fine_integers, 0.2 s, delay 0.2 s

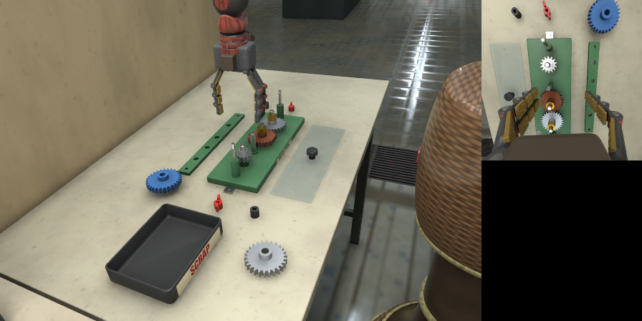R 632 106 135, 1 1 -100, 98 21 1, 100. Base. Camera 83 808 571, 52 -65 -55, -81 -58 -8
63223,10648,13534,19748,24383,161,10029,0,0,0

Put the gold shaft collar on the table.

60669,4418,10732,19928,24231,23,10029,21,-5,1
